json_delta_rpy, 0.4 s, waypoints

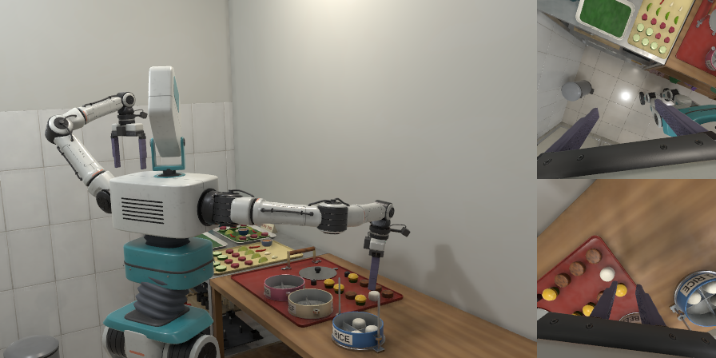R 413 -567 906, -4 12 -99, -97 -25 0, 42. L 299 395 1285, 0 0 -100, 0 -100 0, 128. Base. Camera -1226 -1109 1568, 86 49 -17, 49 -87 -3

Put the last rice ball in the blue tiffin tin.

{"right": {"position": {"x": 53.5, "y": 15.8, "z": -19.9}, "rotation": {"roll": 2.1, "pitch": 0.4, "yaw": 0.1}}, "left": {"position": {"x": 0.0, "y": 0.1, "z": -0.1}}}
